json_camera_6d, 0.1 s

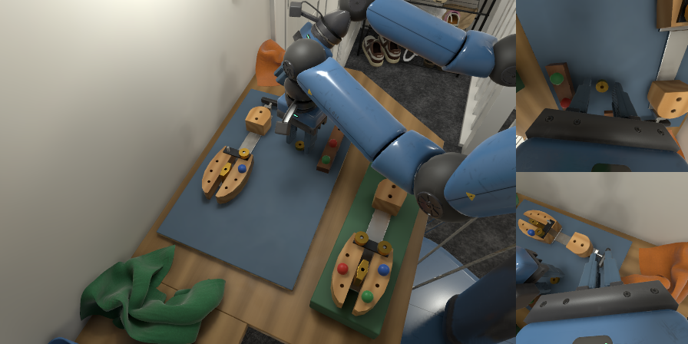R 57 -224 844, -65 53 54, -18 -80 57, 13. L 97 -69 821, 6 58 82, -77 -49 41, 40. Base. Camera 672, -6 -57 -82
{"right": {"position": [0.057, -0.224, 0.844], "rotation": [-0.740, -0.271, -0.616, -0.182, -0.801, 0.571], "gripper": 0.013}, "left": {"position": [0.097, -0.069, 0.821], "rotation": [-0.636, 0.652, -0.413, -0.769, -0.493, 0.407], "gripper": 0.040}, "base": [0.000, 0.000, 0.000]}

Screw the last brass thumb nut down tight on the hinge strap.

{"right": {"position": [0.057, -0.224, 0.844], "rotation": [-0.740, -0.271, -0.616, -0.182, -0.801, 0.571], "gripper": 0.013}, "left": {"position": [0.097, -0.064, 0.826], "rotation": [-0.636, 0.652, -0.412, -0.769, -0.493, 0.406], "gripper": 0.040}, "base": [0.000, 0.000, 0.000]}
